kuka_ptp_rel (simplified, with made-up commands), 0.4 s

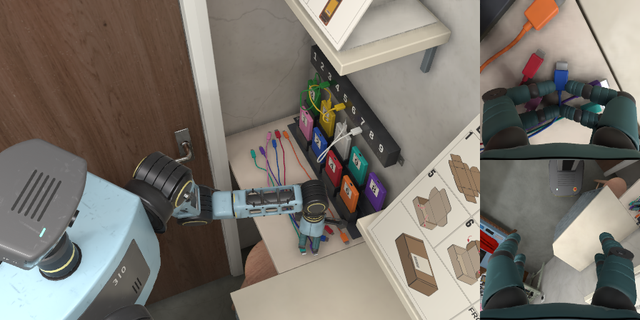R joints 150 29 -103 96 144 -103 -23, 330 -83 565, 0 0 -100, 0 100 0, 112, tips 19 -66 131, 19 66 131, -19 66 131, -19 -66 131. L joints -12 17 35 94 21 -91 71, 301 502 -10, 3 1 -100, 22 -98 0, 9, tips 19 13 107, 19 -13 107, -19 -7 104, -19 6 105. Torso joints 850. Base. Camera 502 -124 1240, -34 50 -80, 87 49 -6

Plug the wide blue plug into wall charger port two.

R: PTP_REL {A1 0.14, A2 0.28, A3 0.05, A4 0.33, A5 0.06, A6 0.02, A7 0.10}
L: PTP_REL {A1 -0.38, A2 0.23, A3 0.74, A4 2.87, A5 0.45, A6 -2.67, A7 0.41}
L: GRIP(0.0)
L: SET_thumb({thumb_x 0.0, thumb_y 1.0, thumb_z 1.5})
L: SET_index({index_x 0.0, index_y -2.3, index_z 2.4})
L: SET_middle({middle_x 0.0, middle_y -2.3, middle_z 2.0})
L: SET_ring({ring_x 0.0, ring_y 3.0, ring_z 2.0})
